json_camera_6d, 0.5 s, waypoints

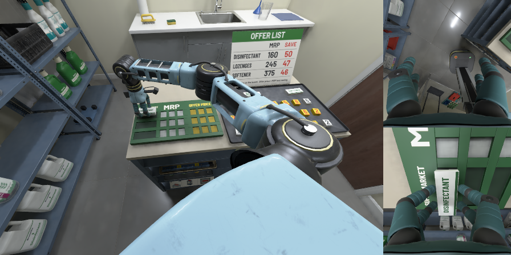R -232 -86 635, 0 58 82, 12 81 -57, 39, tips 19 -28 131, 19 27 131, -19 27 131, -19 -28 131. L -478 87 245, 0 58 81, 77 -52 37, 112, tips 19 66 131, 19 -66 131, -19 -66 131, -19 66 131. Base. Head -40 54. Camera 528, 0 -58 -81
{"right": {"position": [-0.232, -0.086, 0.635], "rotation": [0.993, -0.095, 0.069, 0.117, 0.810, -0.575], "gripper": 0.039, "thumb": [0.019, -0.028, 0.131], "index": [0.019, 0.027, 0.131], "middle": [-0.019, 0.027, 0.131], "ring": [-0.019, -0.028, 0.131]}, "left": {"position": [-0.478, 0.087, 0.245], "rotation": [-0.643, -0.623, 0.446, 0.766, -0.523, 0.374], "gripper": 0.112, "thumb": [0.019, 0.066, 0.131], "index": [0.019, -0.066, 0.131], "middle": [-0.019, -0.066, 0.131], "ring": [-0.019, 0.066, 0.131]}, "base": [0.000, 0.000, 0.000], "head": [-0.698, 0.948]}

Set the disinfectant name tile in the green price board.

{"right": {"position": [-0.231, -0.080, 0.641], "rotation": [0.993, -0.096, 0.069, 0.118, 0.810, -0.575], "gripper": 0.036, "thumb": [0.019, -0.027, 0.131], "index": [0.019, 0.025, 0.130], "middle": [-0.019, 0.027, 0.131], "ring": [-0.019, -0.026, 0.131]}, "left": {"position": [-0.478, 0.087, 0.245], "rotation": [-0.643, -0.623, 0.445, 0.766, -0.522, 0.375], "gripper": 0.112, "thumb": [0.019, 0.066, 0.131], "index": [0.019, -0.066, 0.131], "middle": [-0.019, -0.066, 0.131], "ring": [-0.019, 0.066, 0.131]}, "base": [0.000, 0.000, 0.000], "head": [-0.697, 0.948]}
